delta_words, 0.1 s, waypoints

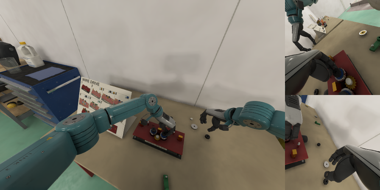R 328 439 316, -1 100 0, -11 0 99, 32, tips 15 23 124, 24 71 125, 6 70 125. L 124 499 313, 1 100 0, -97 1 22, 0, tips 5 -54 116, 23 -58 126, 6 -58 125. Base. Camera 601, 0 61 79, 100 0 0

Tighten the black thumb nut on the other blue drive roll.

R left 3 up 1 tipaway 0 open 1t500500500i500500500m500500500 L left 6 near 1 tipleft 1 open 4t504522507i500493499m500493499 B500500500
